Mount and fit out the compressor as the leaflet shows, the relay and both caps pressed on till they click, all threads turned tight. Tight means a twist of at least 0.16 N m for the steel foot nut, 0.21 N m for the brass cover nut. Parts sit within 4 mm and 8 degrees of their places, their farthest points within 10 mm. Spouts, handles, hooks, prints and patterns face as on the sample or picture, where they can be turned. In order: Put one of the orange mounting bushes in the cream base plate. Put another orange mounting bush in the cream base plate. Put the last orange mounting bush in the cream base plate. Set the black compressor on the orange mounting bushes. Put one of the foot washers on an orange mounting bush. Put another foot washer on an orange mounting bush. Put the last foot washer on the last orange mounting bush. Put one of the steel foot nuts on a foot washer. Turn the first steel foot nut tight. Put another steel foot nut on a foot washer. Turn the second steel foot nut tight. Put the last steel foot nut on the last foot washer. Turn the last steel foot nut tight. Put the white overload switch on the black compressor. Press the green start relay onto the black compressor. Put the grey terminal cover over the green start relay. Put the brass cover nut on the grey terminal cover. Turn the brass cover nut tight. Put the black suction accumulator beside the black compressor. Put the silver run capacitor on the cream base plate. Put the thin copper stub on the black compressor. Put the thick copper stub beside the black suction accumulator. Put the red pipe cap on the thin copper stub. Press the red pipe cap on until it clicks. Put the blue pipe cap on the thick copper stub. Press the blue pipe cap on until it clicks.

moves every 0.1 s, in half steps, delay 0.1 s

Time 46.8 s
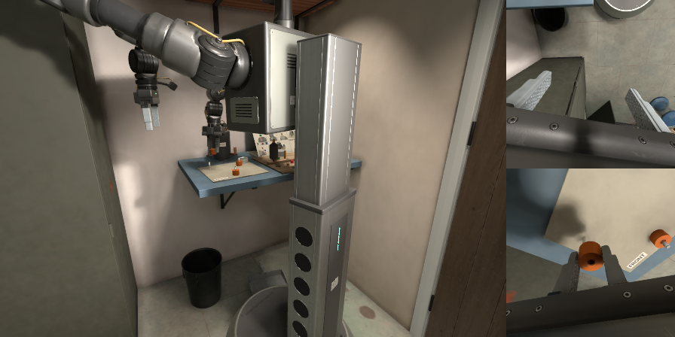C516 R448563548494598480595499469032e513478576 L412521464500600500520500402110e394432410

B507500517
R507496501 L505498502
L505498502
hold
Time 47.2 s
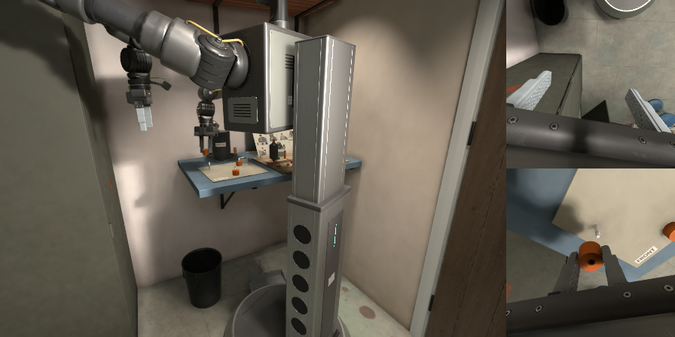C516 R442563546495598480596499473032e502478578 L410521460500600500524500403110e394432404

hold
hold
hold
hold
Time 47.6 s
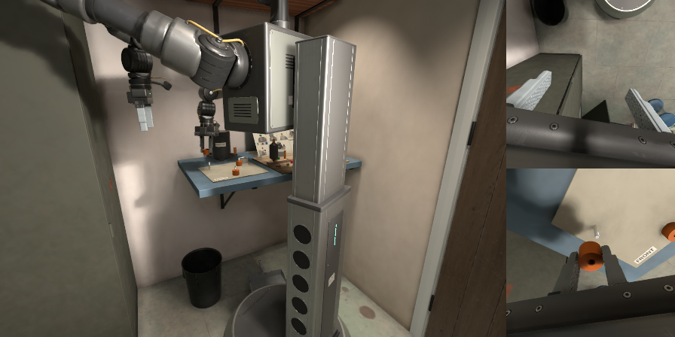C516 R443562546495598480596499473032e502478578 L410521461500600500524500403110e394432404

hold
R502492499
R500486500e499484503
R502486499e501476502
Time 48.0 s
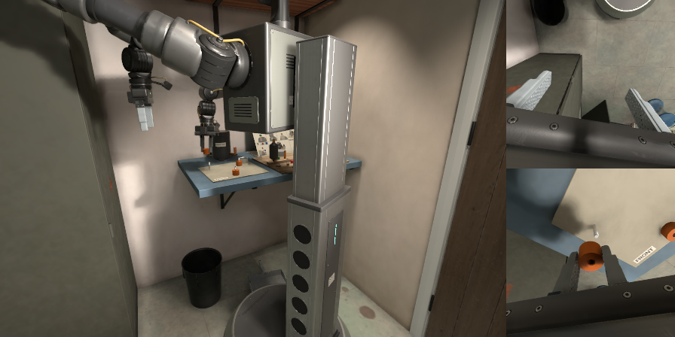C516 R443561546495598480596500473032e502478578 L411521461500600500524500403110e394432404

R506494495e501482502
R510512493501498502500e503500505
R512534492e502520504
R512546494
